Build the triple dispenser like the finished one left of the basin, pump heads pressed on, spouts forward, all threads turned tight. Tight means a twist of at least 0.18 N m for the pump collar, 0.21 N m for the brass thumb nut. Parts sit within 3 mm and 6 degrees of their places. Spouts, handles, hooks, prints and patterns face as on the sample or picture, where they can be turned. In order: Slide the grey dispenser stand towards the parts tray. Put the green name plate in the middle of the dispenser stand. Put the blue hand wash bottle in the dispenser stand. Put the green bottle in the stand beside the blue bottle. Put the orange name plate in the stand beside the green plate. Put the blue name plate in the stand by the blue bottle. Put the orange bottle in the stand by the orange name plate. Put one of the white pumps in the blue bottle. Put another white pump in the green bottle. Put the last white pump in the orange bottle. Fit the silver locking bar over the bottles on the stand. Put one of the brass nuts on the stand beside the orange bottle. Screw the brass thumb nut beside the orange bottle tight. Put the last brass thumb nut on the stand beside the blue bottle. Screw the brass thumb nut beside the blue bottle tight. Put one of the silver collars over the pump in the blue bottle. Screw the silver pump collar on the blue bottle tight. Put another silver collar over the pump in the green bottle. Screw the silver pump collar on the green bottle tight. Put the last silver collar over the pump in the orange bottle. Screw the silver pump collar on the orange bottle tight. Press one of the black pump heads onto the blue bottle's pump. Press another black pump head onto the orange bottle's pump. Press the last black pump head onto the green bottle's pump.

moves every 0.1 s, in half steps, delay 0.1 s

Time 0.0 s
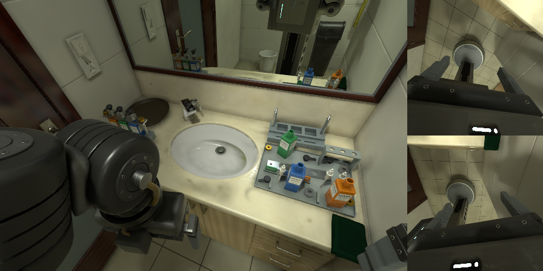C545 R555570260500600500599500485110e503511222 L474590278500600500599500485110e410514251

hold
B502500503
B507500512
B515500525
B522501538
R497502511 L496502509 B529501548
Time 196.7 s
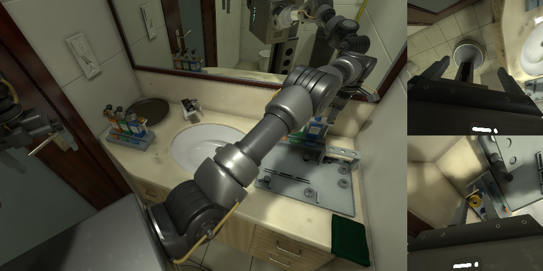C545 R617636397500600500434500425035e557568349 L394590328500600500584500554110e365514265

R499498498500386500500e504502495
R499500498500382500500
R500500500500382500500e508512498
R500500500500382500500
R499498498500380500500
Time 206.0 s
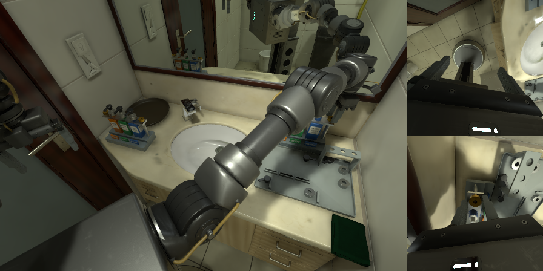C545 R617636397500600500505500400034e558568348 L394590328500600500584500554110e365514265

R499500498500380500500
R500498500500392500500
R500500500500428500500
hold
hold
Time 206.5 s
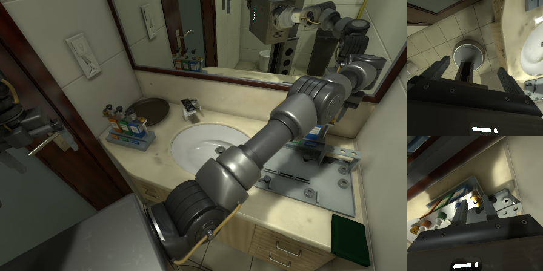C545 R617636397500600500578500438034e561573347 L394590328500600500584500554110e365514265

hold
R497498499500504500487
R499498498500514500500
R499500498500552500500
R498500501500592500500
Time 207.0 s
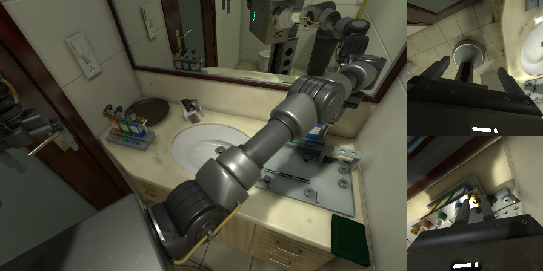C545 R617636397500600500574500432025e561573347 L394590328500600500584500554110e365514265

R498500501500614500500
R498500501500618500495
R500500500500620500500
R500500500500620500500
R500500500500620500500
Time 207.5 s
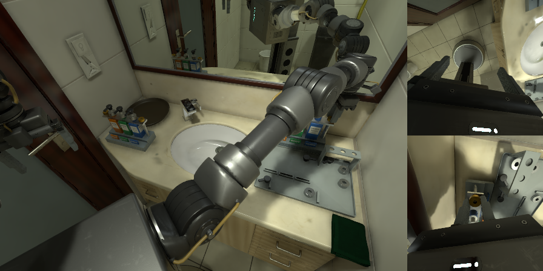C545 R617636397500600500484500401025e558568348 L394590328500600500584500554110e365514265

R498500501500612500500
R497500499500572500500
R497500499500530500500
hold
hold
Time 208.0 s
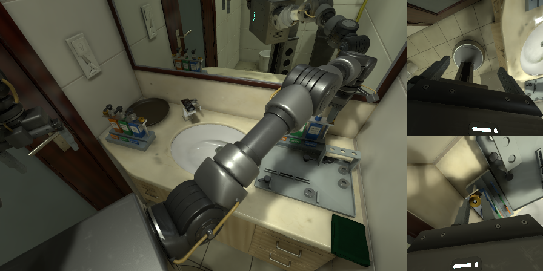C545 R617636397500600500428500431025e557567349 L394590328500600500584500554110e365514265

R499498498500500500500
hold
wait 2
R498498501500494500510
R498500501500482500509
R500498500501446502500
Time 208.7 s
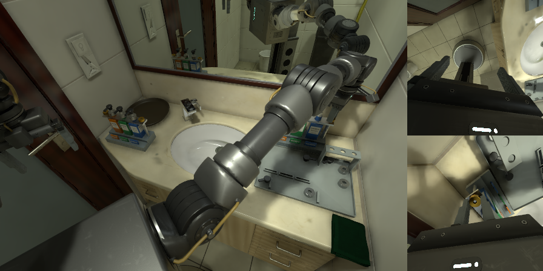C545 R617636397500600500428500431025e557567349 L394590328500600500584500554110e365514265

R500498500501408502500
R500498500500386500500
R500498500502382499500
R500498500502382499500
R499500498500380500500e511520496
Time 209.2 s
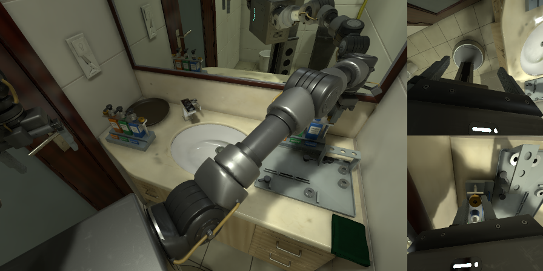C545 R617636397500600500494500400034e558569348 L394590328500600500584500554110e365514265

R499500498500382500500
R500500500500390500500
R500500500500428500500
hold
R499498498500496500500
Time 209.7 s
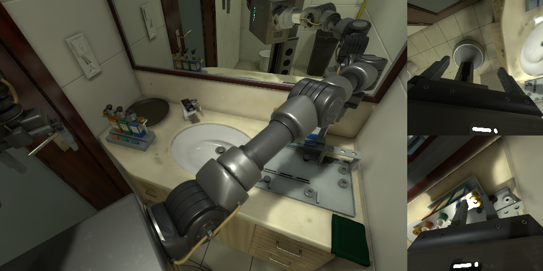C545 R617636397500600500577500436034e562575347 L394590328500600500584500554110e365515265

hold
hold
R500500500500504500487
R500500500500516500500
R498500501500552500500
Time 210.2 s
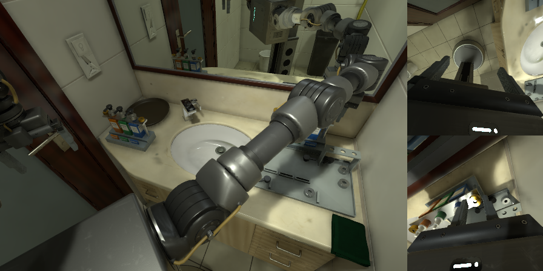C545 R617636397500600500578500437034e562575347 L394590328500600500584500554110e365515265

R498498501500592500500
R498498501500612500500
R500498500500618500500
R500498500500620500494
R498498501500620500500
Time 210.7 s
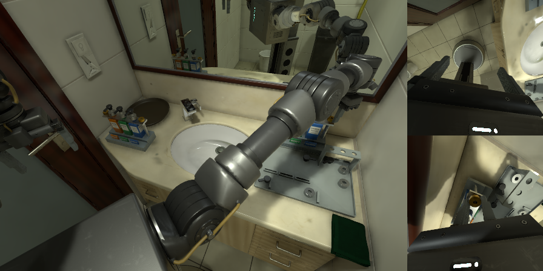C545 R617636397500600500515500401027e559570348 L394590328500600500584500554110e365515265

R498498501500618500500
R498498501500610500500
R498498501500572500500
hold
hold
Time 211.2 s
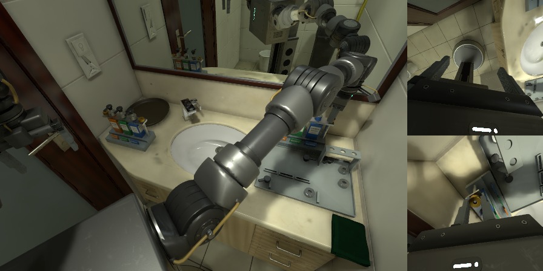C545 R617636397500600500429500429025e557568349 L394590328500600500584500554110e365515265

hold
R498498501500496500510
R498498501500484500509
R498498501502446499500
R499498498501408502500
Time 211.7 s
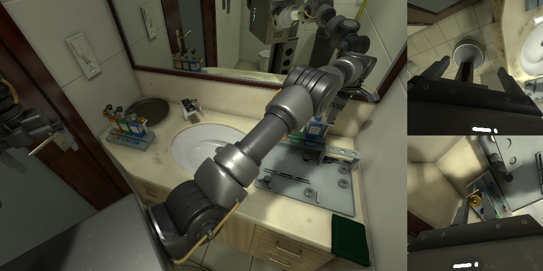C545 R617636397500600500433500425035e557568349 L394590328500600500584500554110e365515265

R499498498501386502500e506504494
R501500497500382500500
R500500500500380500500
R499500498500382500500
R500500500500380500500
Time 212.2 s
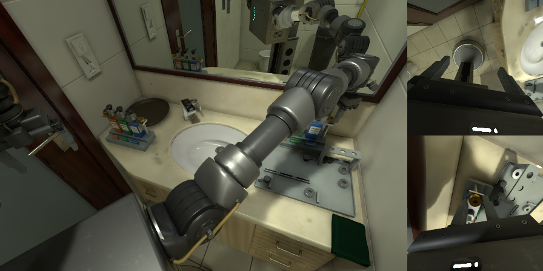C545 R617636397500600500526500403034e558569348 L394590328500600500584500554110e364514265

R500500500500390500500
R499500498500428500500
R499500498
R499498498500496500500
hold
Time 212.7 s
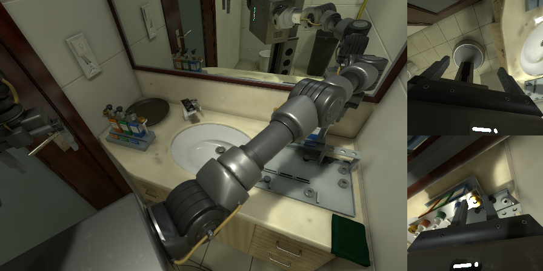C545 R617636397500600500579500438034e562575347 L394590328500600500584500554110e364514265

hold
R500500500500506500487
R500500500500516500500
R500500500500552500500
R500498500500592500500
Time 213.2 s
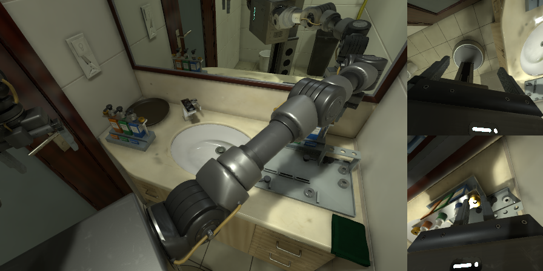C545 R617636397500600500573500432026e561575347 L394590328500600500584500554110e365514265

R500498500500614500500
R500498500500618500495
R500498500500618500500
R500498500500620500500
R500498500500620500500
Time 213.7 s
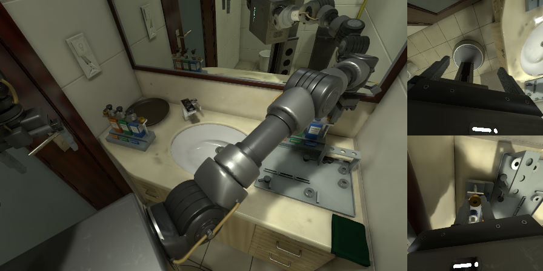C545 R617636397500600500484500401025e558569348 L394590328500600500584500554110e365514265

R500498500500612500500
R500498500500570500500
R500498500500528500500
hold
hold
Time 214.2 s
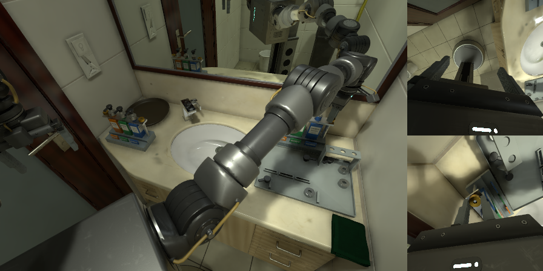C545 R617636397500600500428500431025e557567349 L394590328500600500584500554110e365514265

R499498498500496500510
R499498498500486500509
R499498498500448500500
R500498500500408500500
R500500500500386500500e503506496
R500500500500382500500
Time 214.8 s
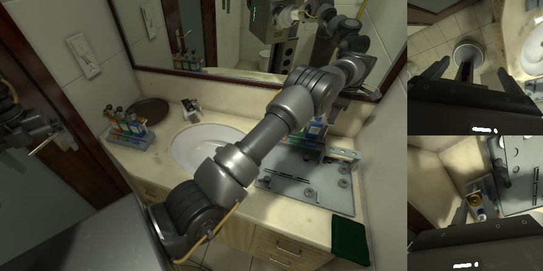C545 R617636397500600500455500411034e558568348 L394590328500600500584500554110e365514265

R497500499500382500500
R499500498500382500500
R499500498500380500500
R499500498500390500500
R500500500500428500500
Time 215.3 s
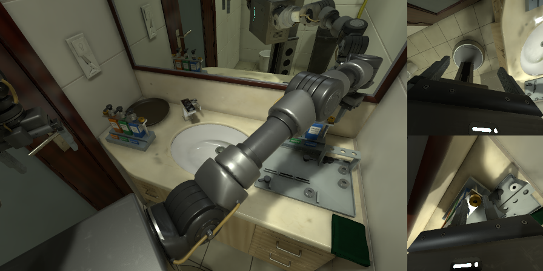C545 R617636397500600500554500416034e560572347 L394590328500600500584500554110e365514265

R500500500500472500500
hold
hold
R499498498500506500484
R500498500500516500500
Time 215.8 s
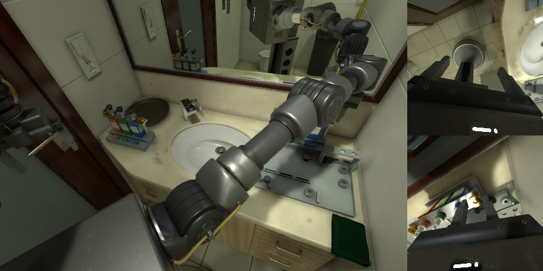C545 R617636397500600500578500438034e561575347 L394590328500600500584500554110e365514265

R500498500500552500500
R498498501501590502500
R498498501500614500500
R498498501500620500492
R500498500500620500500
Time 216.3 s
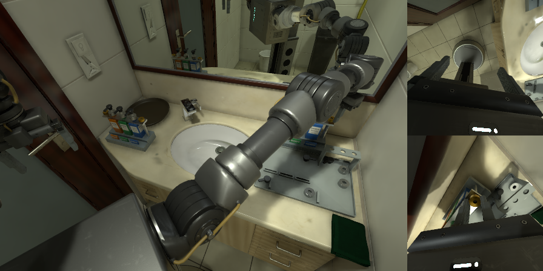C545 R617636397500600500535500406025e559571348 L394590328500600500584500554110e365514265

R500500500500618500500
R500500500500618500500
R500500500500610500500
R499498498500570500500
R499498498500528500500
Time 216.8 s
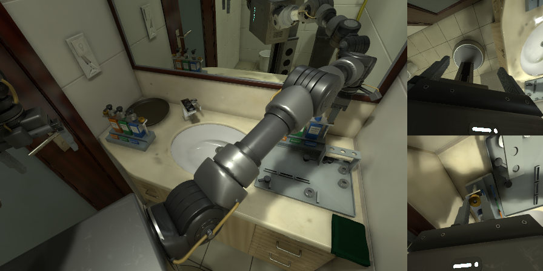C545 R617636397500600500437500422025e557568349 L394590328500600500584500554110e365514265

hold
hold
R497498499500496500510
R497498499500484500509
R500498500500448500500
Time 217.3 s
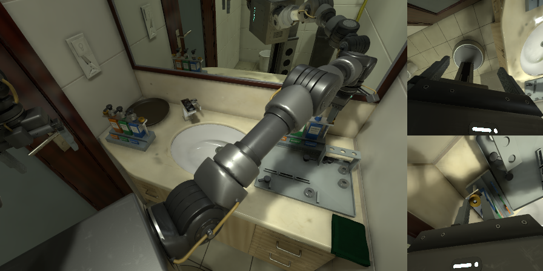C545 R617636397500600500428500430025e557567349 L394590328500600500584500554110e365514265

R500498500500408500500
R500500500500386500500
R499500498500382500500e507506496
R499500498501384502500
R499498498501382502500e512518493
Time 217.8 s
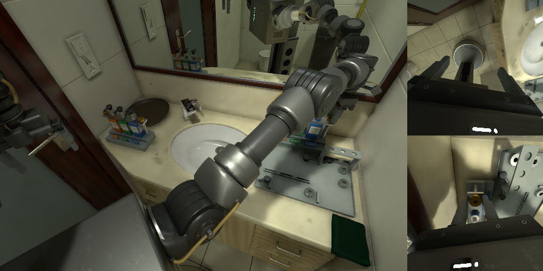C545 R617636397500600500495500400034e558569348 L394590328500600500584500554110e365514265

R500500500500382500500
R500500500500390500500
R500500500500428500500
R499500498500470500500
hold
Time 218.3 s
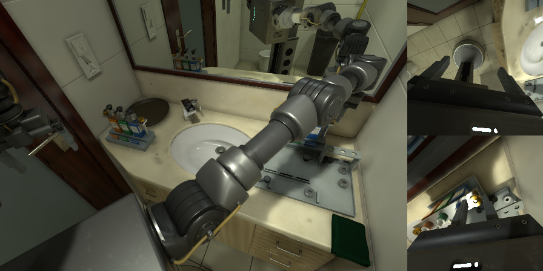C545 R617636397500600500577500436034e561575347 L394590328500600500584500554110e365514265

hold
hold
R500500500500504500484
R500500500500516500500
R500498500500552500500
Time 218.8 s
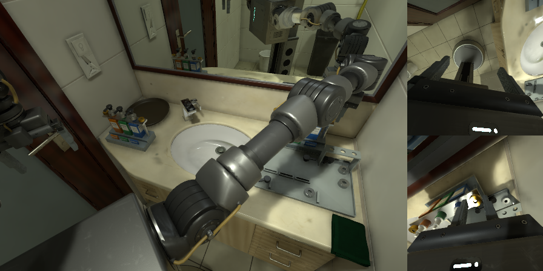C545 R617636397500600500578500437034e561575347 L394590328500600500584500554110e365514265

R500498500500590500500
R500498500500612500500
R500498500500610500500
R500498500500572500492
hold
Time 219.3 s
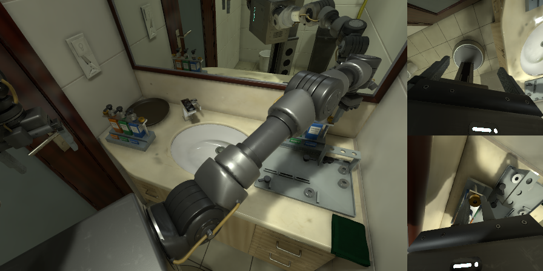C545 R617636397500600500517500401025e559570348 L394590328500600500584500554110e365514265

hold
hold
R500498500500524500500
R500498500500546500500
R500498500500538500500
